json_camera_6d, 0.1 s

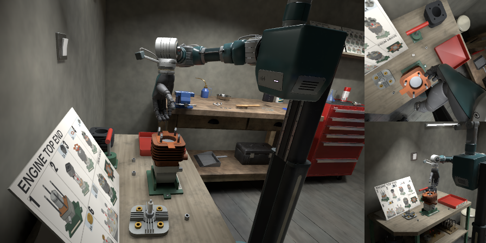R -56 -31 725, 31 90 -30, -50 42 76, 75, tips 15 2 125, 21 92 126, 4 91 125, -12 92 122, -28 94 108. Base. Camera 1265, 12 -95 -30
{"arm": {"position": [-0.056, -0.031, 0.725], "rotation": [-0.808, 0.089, -0.582, -0.499, 0.422, 0.757], "gripper": 0.075, "thumb": [0.015, 0.002, 0.125], "index": [0.021, 0.092, 0.126], "middle": [0.004, 0.091, 0.125], "ring": [-0.012, 0.092, 0.122], "little": [-0.028, 0.094, 0.108]}, "base": [0.000, 0.000, 0.000]}

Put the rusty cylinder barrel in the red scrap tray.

{"arm": {"position": [-0.062, -0.013, 0.772], "rotation": [-0.918, 0.017, -0.396, -0.312, 0.585, 0.749], "gripper": 0.075, "thumb": [0.015, 0.001, 0.124], "index": [0.021, 0.091, 0.126], "middle": [0.004, 0.091, 0.125], "ring": [-0.013, 0.093, 0.122], "little": [-0.028, 0.094, 0.108]}, "base": [0.000, 0.000, 0.000]}
